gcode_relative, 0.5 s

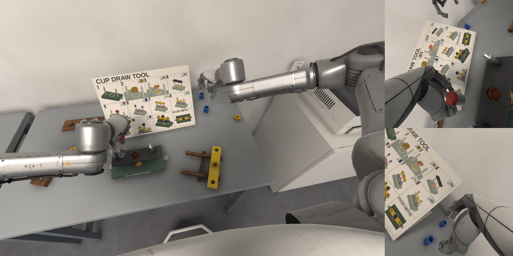R 713 -203 1028, 16 -5 -99, 93 35 14, 64, tips 12 11 134, 26 91 136, 7 91 135, -11 43 71. L 558 201 994, 23 36 -90, -85 52 -1, 27, tips 15 -27 134, 26 -72 136, 7 -69 135, -11 -47 60. Base. Camera 129 -16 1554, 59 -12 -80, -20 -98 0

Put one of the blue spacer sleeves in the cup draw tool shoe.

T1 G91 G1 X98.5 Y-12.7 Z-57.4 A-14.1 B0.1 C9.2 S63.5
T2 G91 G1 X-56.6 Y-41.1 Z-16.1 A0.1 B0.0 C-2.3 S12.5
T2 M100 (thumb) -1.0 -0.3 0.0
T2 M100 (index) -0.3 1.0 0.3
